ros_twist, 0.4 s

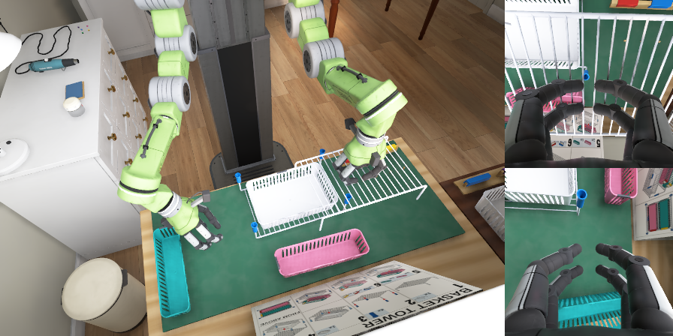R 574 -242 129, 21 42 -88, 98 -2 22, 19, tips 19 -17 146, 18 18 146, -18 18 146, -18 -17 146. L 564 166 192, 1 0 -100, 0 100 0, 13, tips 19 14 130, 18 -15 131, -18 -14 131, -18 14 131. Base. Camera 939 -179 870, -58 11 -80, 28 96 -8

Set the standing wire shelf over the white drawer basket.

right_twist: {linear: {x: 0.000, y: -0.001, z: 0.000}, angular: {x: 0.00, y: 0.00, z: 0.00}}
right_gripper: {position: 0.019}
right_thumb: {thumb_x: 0.000, thumb_y: 0.000, thumb_z: 0.000}
right_index: {index_x: 0.000, index_y: 0.000, index_z: 0.000}
right_middle: {middle_x: 0.000, middle_y: 0.000, middle_z: 0.000}
right_ring: {ring_x: 0.000, ring_y: 0.000, ring_z: 0.000}
left_twist: {linear: {x: -0.108, y: -0.210, z: 0.001}, angular: {x: 0.00, y: 0.00, z: 0.00}}
left_gripper: {position: 0.000}
left_thumb: {thumb_x: 0.000, thumb_y: 0.000, thumb_z: 0.000}
left_index: {index_x: 0.000, index_y: 0.000, index_z: 0.000}
left_middle: {middle_x: 0.000, middle_y: 0.000, middle_z: 0.000}
left_ring: {ring_x: 0.000, ring_y: 0.000, ring_z: 0.000}
cmd_vel: {linear: {x: 0.000, y: 0.000}, angular: {z: 0.000}}
